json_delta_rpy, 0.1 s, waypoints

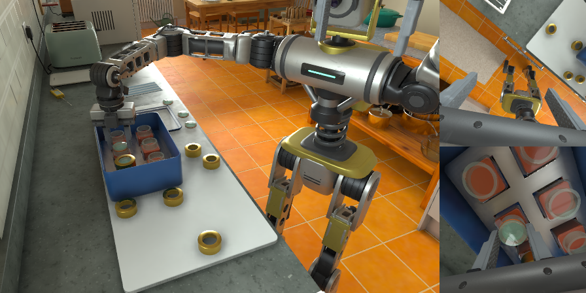R 476 -412 104, 0 0 -100, -74 68 0, 42. L 369 163 480, 0 0 -100, 0 -100 0, 110. Base. Camera 878 343 615, -62 -56 -54, -67 74 -1

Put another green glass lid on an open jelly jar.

{"right": {"rotation": {"roll": 0.0, "pitch": 0.0, "yaw": 0.4}, "grip": 0.53}, "left": {"position": {"x": 0.1, "y": -0.3, "z": 0.1}}}
